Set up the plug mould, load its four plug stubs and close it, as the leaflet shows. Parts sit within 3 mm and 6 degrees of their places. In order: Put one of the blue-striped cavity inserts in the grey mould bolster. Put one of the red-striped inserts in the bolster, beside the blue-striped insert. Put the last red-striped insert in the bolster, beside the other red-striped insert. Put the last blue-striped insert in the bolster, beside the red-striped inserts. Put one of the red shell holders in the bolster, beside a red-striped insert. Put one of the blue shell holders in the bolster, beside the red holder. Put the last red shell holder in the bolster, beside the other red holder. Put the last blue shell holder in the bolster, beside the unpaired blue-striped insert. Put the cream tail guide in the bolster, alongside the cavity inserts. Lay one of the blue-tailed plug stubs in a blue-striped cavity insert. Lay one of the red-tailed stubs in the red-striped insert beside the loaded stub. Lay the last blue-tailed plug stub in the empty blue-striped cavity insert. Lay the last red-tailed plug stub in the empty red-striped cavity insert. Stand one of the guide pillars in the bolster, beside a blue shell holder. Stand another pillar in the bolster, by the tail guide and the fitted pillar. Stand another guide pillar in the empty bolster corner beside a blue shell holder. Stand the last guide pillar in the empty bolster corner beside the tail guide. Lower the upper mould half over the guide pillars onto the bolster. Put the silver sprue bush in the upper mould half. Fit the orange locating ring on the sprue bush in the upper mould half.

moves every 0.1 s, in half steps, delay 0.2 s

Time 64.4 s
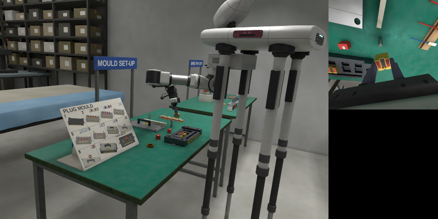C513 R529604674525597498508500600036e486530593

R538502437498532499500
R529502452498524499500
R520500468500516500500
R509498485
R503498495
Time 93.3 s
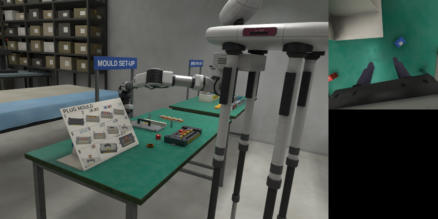C513 R434611621495598483405501531054e489528561

R434514493491466504500
R446518493492470502500
R465524495495480501500
R483528497496490502500
R496520500
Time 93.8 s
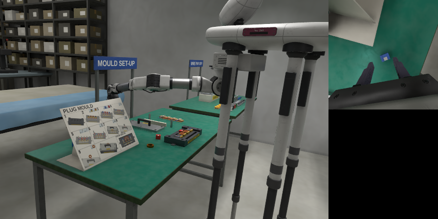C513 R417614619501597475400501500054e488536580

hold
R500500500500500500500
hold
hold
hold
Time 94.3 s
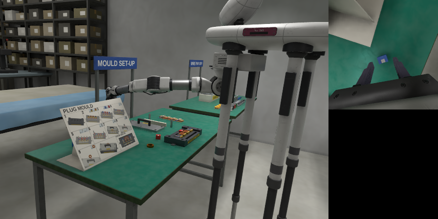C513 R416617618501597474400500498054e488540584

hold
R499506497500494500500
R501514494500488500500
R504520493502486501500
R503522495502486501500
R502524497500490500500
R501524498
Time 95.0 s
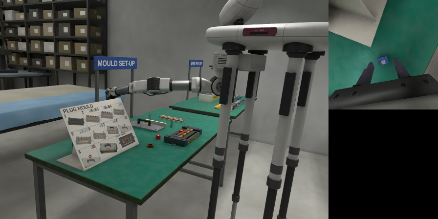C513 R417620618502597474400500491054e488541584

R500516500
hold
hold
R500500500500500500460
R500500500500500500460
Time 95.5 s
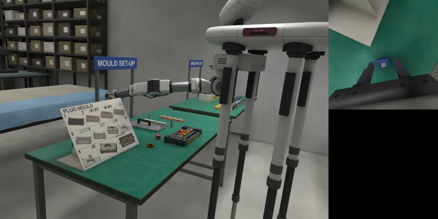C513 R417624617503597474401500487054e489544586

R500500500500500500460
hold
R500500500500500500460
R500500500500500500469
hold
hold
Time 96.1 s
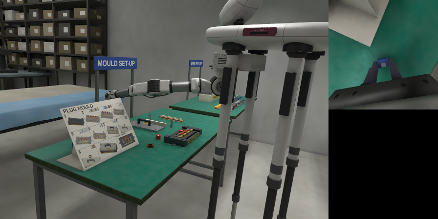C513 R417624617503597474401500487029e489544586

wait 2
R500478500
R502456501500504500500
R510438503500516500500
R525434508500528500500
R548440513500534500500
R569454518500538500500
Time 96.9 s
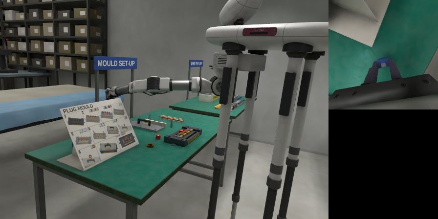C513 R418617618502597474400500492029e488539582

R583472522501540498500
R586484524501540498500
R588492525501540498500
R587494527501540498500
R587498527499538497500
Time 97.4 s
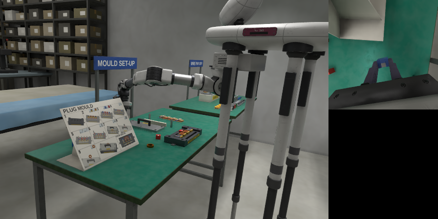C513 R435607622493597475403499525029e488525566

R588500525498538499500
R588500525500540500500
R588498525500540500500
R588500525501538498500
R587500527500538500500
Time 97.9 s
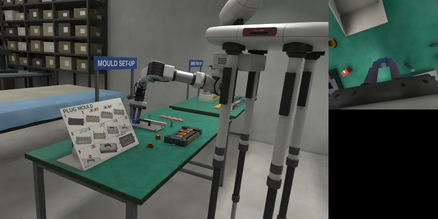C513 R457606629484596479418499558029e490518561

R587500527500540500500
R588498528498540499500e498496511
R588500525499540497500
R588500525501540498500
R588500525500538500500
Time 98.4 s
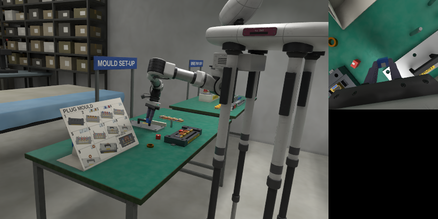C513 R480606636478596485444500583029e491515562

R589498526500538500500
R589500526500540500500
R589500526500540500500
R588500528500540500500
R589500526498538499500
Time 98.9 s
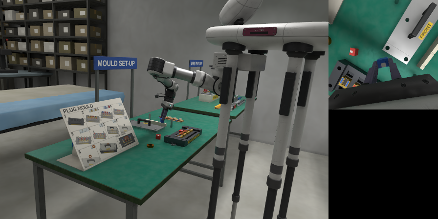C513 R503606643474596494476500597029e490514569

R589500526498538499500
R588498525500538500500
R582498524501536498500
R572500520501532498500
R553500516500524500500
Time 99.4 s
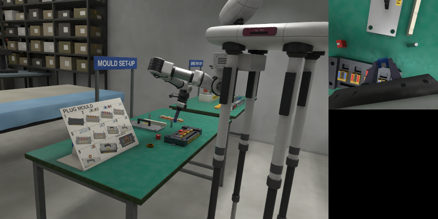C513 R526606650473596503511501599029e490514584

R538500511500516500500
R520500505500508500500
hold
hold
hold
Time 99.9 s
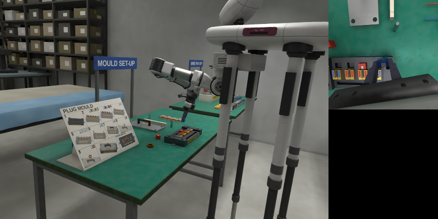C513 R539606654475596508530500595029e492515594

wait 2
B499506500
B497515500
B495525499
B493530499
B493529499
